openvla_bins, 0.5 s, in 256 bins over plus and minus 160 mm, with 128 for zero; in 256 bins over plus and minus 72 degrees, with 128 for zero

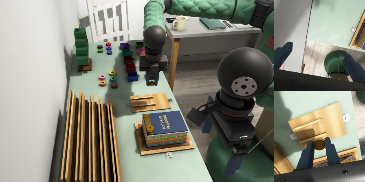R 64 -36 970, -1 78 62, 100 -2 4, 24. L 185 132 524, 0 78 62, -16 -62 77, 110. Camera 684, 1 -78 -62

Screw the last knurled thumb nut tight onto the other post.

118 138 86 128 103 108 36 128 129 128 128 128 128 255
